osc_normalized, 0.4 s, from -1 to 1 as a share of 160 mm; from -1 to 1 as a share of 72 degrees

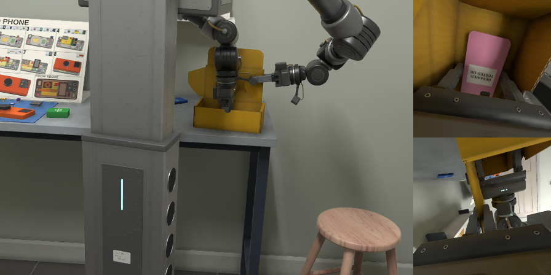R 444 -201 151, -9 98 -20, -100 -9 0, 8. L 381 -137 17, 2 -8 -100, -100 -6 -2, 77. Base. Camera -1236 -452 495, 92 22 -31, 25 -97 5

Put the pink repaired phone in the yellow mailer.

[0.000, 0.000, 0.000, 0.000, 0.000, 0.000, 1.00, 0.002, 0.005, 0.162, 0.000, 0.000, 0.000, -0.40, 0.000, 0.000, 0.000]
